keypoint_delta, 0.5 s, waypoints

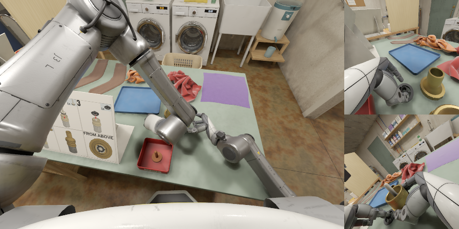R 57 517 339, -92 31 22, 23 0 97, 56, tips 13 18 133, 26 89 138, 9 92 135, -11 46 61. L -60 550 356, 18 89 42, 92 0 -40, 19, tips 15 -26 134, 16 -75 136, 7 -47 80, -11 -44 71. Camera 593, 0 80 59, 100 0 0

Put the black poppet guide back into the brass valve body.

R500499500504500514497500485t496543486i499492500m498468490r500499500 L500517500489501504511501494t501492500i501511500m500500499r500500500
